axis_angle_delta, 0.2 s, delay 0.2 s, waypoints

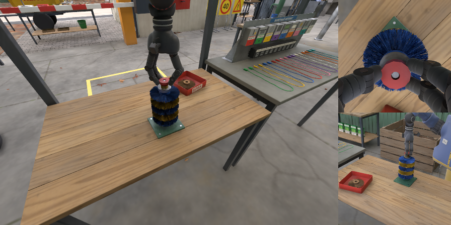R 628 -6 261, 0 0 -100, 44 90 0, 31, tips 0 -28 176, 15 26 177, -15 26 177. Camera 138 -7 535, 73 -3 -68, -4 -100 0

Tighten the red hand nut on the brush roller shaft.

position: 0.0 0.2 0.0; rotation: 0.00 0.00 -1.00 45.0; gripper: 1.7; thumb: 0.0 2.1 -0.7; index: 0.0 -1.3 -0.4; middle: 0.0 -1.4 -0.4
